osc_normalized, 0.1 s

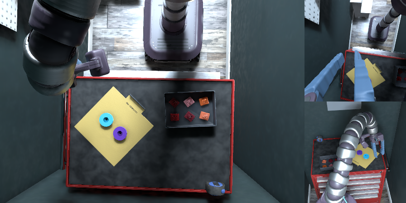R 466 -338 240, -25 -16 -96, -28 96 -8, 42. Camera 584 -50 1039, -1 -5 -100, -2 100 -5

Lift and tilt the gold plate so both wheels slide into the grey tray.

[0.057, 0.105, -0.076, -0.022, 0.050, 0.057, 0.55]
